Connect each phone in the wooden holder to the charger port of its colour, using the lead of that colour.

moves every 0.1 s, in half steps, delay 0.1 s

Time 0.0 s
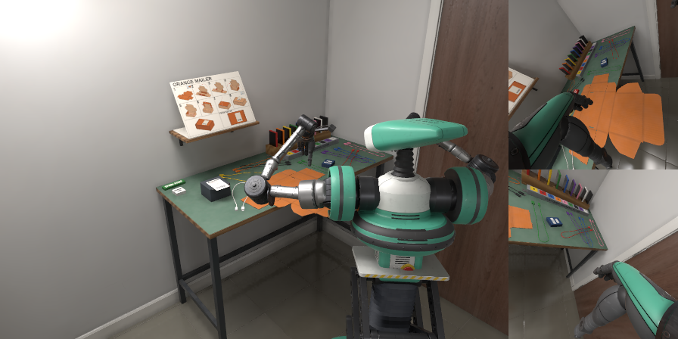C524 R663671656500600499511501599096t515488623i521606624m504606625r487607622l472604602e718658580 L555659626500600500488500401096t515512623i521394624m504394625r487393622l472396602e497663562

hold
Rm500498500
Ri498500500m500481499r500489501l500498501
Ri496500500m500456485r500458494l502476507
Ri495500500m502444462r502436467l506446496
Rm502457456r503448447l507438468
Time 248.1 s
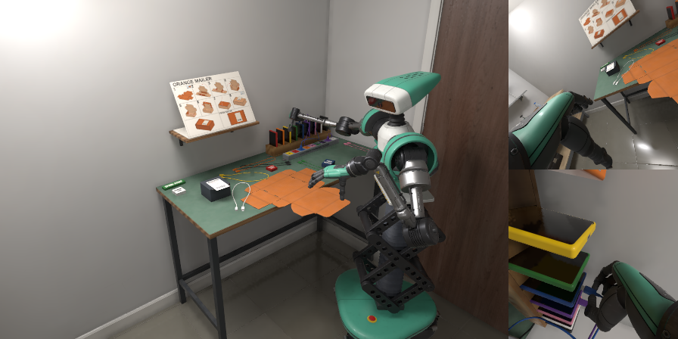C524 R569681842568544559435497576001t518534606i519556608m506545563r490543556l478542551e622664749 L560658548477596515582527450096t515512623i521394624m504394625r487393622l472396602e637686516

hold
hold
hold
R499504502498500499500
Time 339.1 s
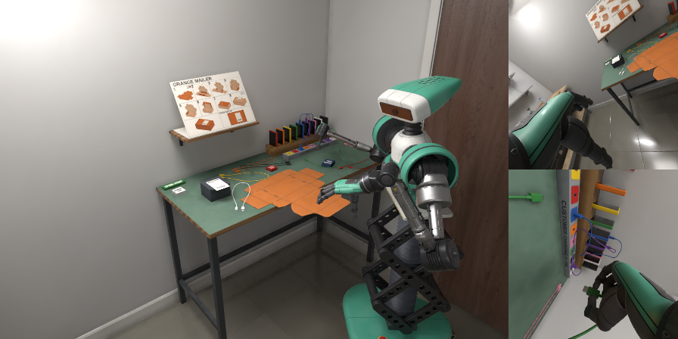C524 R608686783573540555440500580004t518534606i518561607m506545564r490543557l478542551e663689714 L565657522477596515581527449096t515512623i521394624m504394625r487393622l472396602e641686491

B490466501
B493473501
B496482500
B498491500
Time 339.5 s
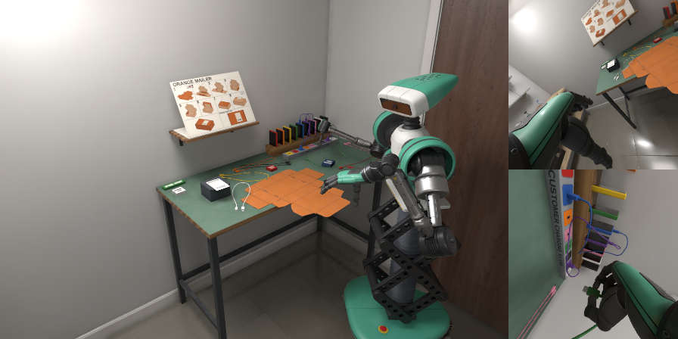C524 R612687797573540555440500580004t518534606i518561607m506545564r490543557l478542551e667689726 L570657535477596514582527449096t515512623i521394624m504394625r487393622l472396602e645686503

hold
hold
hold
hold
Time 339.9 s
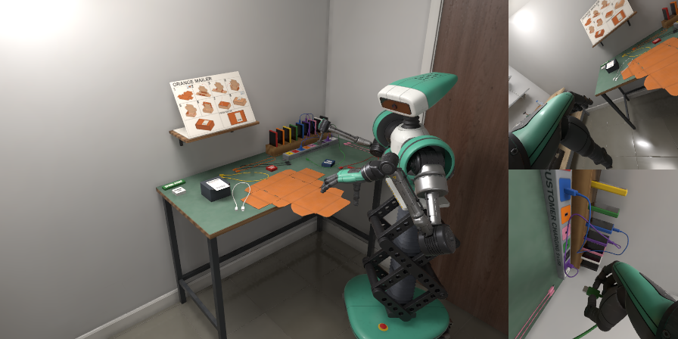C524 R612686797573540555440500580004t518534606i518561607m506545564r490543557l478542551e667689726 L570657535477596515582527449096t515512623i521394624m504394625r487393622l472396602e645686504

hold
hold
hold
hold
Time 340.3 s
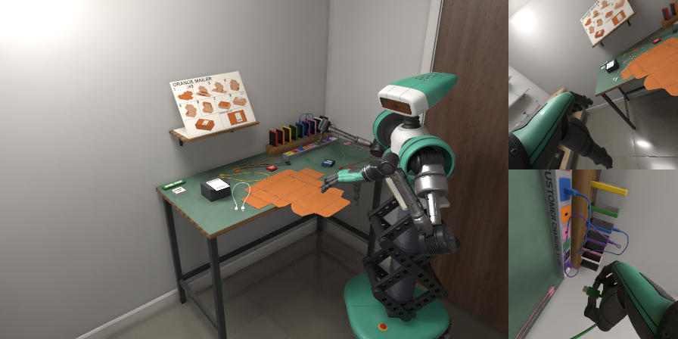C524 R612687798573540555440500580004t518534606i518561607m506545564r490543557l478542551e667689726 L570657536477596515582527449096t515512623i521394624m504394625r487393622l472396602e645686504

R488514523
R473530552
R461544576t500504498
R453552585t500505498i501495498r500500499
